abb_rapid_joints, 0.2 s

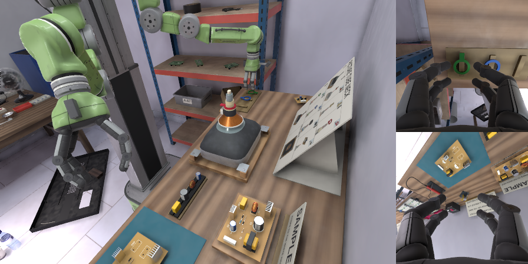R joints 36 -4 39 97 44 -125 -46, 485 -492 289, 43 -31 -85, 59 81 0, 60, tips 18 -38 147, 18 38 147, -18 38 147, -18 -38 147. L joints 29 -6 68 20 30 -98 91, 469 411 58, -1 0 -100, -1 -100 0, 42, tips 19 29 146, 18 -29 147, -18 -30 146, -18 29 147. Torso joints 779. Base. Camera 813 -612 557, -48 65 -59, 85 51 -13
T_ROB_R: MoveAbsJ [36.1,-3.5,39.0,97.3,43.9,-125.0,-46.0], vmax, fine, tool0;
T_ROB_R: g_MoveTo 59.6;
T_ROB_R: Set_thumb [18.4,-37.8,147.1];
T_ROB_R: Set_index [18.4,37.8,146.7];
T_ROB_R: Set_middle [-18.4,37.9,146.7];
T_ROB_R: Set_ring [-18.4,-37.9,146.7];
T_ROB_L: MoveAbsJ [28.8,-6.1,67.8,19.8,30.1,-98.2,90.6], vmax, fine, tool0;
T_ROB_L: g_MoveTo 41.8;
T_ROB_L: Set_thumb [18.6,28.8,146.5];
T_ROB_L: Set_index [18.4,-29.1,146.8];
T_ROB_L: Set_middle [-18.4,-29.6,146.4];
T_ROB_L: Set_ring [-18.4,29.2,146.6];
Set_torso [779.3];
Set_base [0.0,0.0,0.0];

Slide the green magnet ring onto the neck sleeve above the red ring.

T_ROB_R: g_MoveTo 59.3;
T_ROB_R: Set_index [18.4,37.5,147.1];
T_ROB_R: Set_middle [-18.4,37.6,146.6];
T_ROB_R: Set_ring [-18.4,-37.6,146.6];
T_ROB_L: MoveAbsJ [29.1,-4.4,63.4,19.6,28.5,-93.9,88.6], vmax, fine, tool0;
T_ROB_L: g_MoveTo 21.8;
T_ROB_L: Set_thumb [18.6,16.8,146.5];
T_ROB_L: Set_index [18.4,-17.1,146.8];
T_ROB_L: Set_middle [-18.4,-17.6,146.4];
T_ROB_L: Set_ring [-18.4,17.2,146.6];
Set_base [-0.1,0.0,0.0];
